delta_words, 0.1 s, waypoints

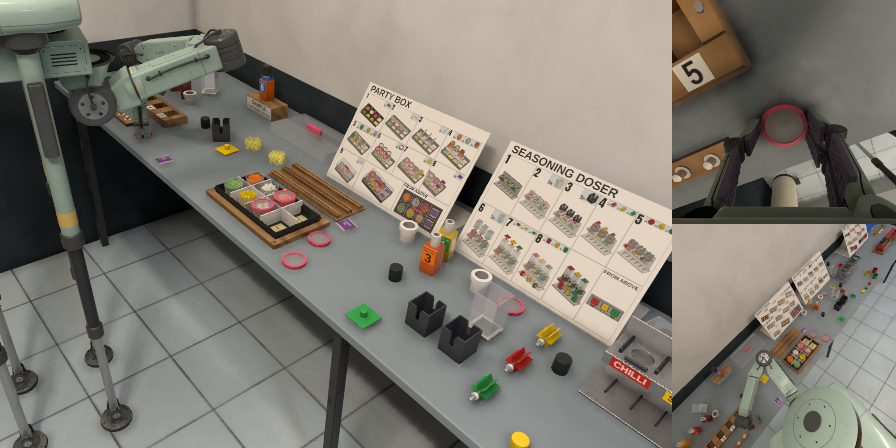R -574 799 1692, 0 100 0, 28 0 -96, 57. Base. Camera 819, 4 55 83, 100 -7 0

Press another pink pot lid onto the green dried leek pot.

R right 2 up 44 tipaway 0 close 17 B500500500
